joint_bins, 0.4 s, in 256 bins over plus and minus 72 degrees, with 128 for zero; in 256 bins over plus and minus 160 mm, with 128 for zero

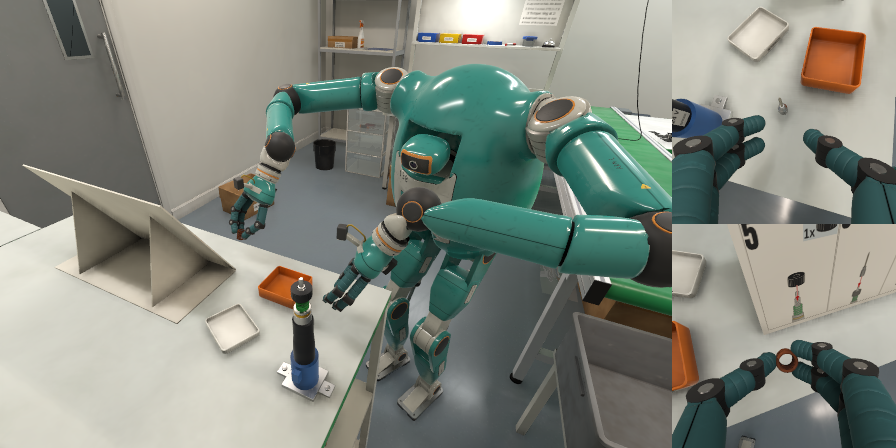R joints 73 62 -70 110 49 -66 148, 558 -197 89, 55 5 -84, 23 -97 9, 12, tips 0 -15 145, 12 14 147, -12 14 147. L joints 66 64 -62 119 -120 58 -68, 491 127 99, 42 -35 -84, -75 -65 -10, 35, tips 0 27 145, 12 -25 147, -12 -26 147. Torso joints 472. Base. Camera 772 503 551, -50 -68 -53, -82 58 2

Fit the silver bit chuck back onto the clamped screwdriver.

128 128 128 128 128 128 128 0 128 128 128 128 128 128 128 128 128 126 121 126 121 123 126 127 60 128 126 128 128 131 127 128 131 127 128 128 128 128
